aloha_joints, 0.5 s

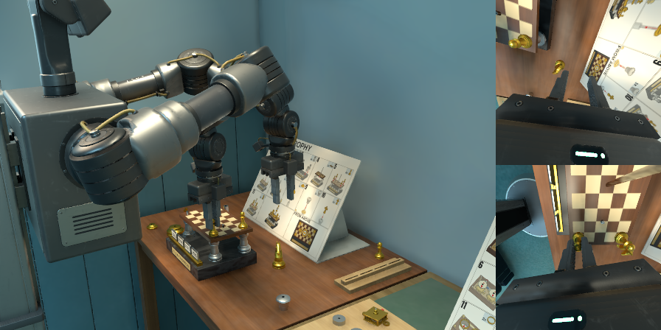R joints 107 -13 -113 105 -60 10 -76, 385 61 141, 0 0 -100, 97 23 0, 13. L joints 103 -2 -115 69 -71 21 76, 591 40 172, 1 0 -100, 100 8 1, 37. Torso joints 733. Base. Camera -112 -1057 674, 46 84 -30, 87 -49 -4
[1.802, -0.029, -2.000, 1.209, -1.239, 0.362, 1.324, 0.34, 1.874, -0.229, -1.970, 1.830, -1.049, 0.171, -1.331, 0.12, 0.733, 0.000, 0.000, 0.000]

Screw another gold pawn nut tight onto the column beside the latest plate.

[1.798, -0.029, -2.002, 1.206, -1.237, 0.361, 1.322, 0.34, 1.788, -0.204, -1.878, 1.804, -1.183, 0.132, -0.326, 0.00, 0.735, 0.000, 0.000, 0.000]
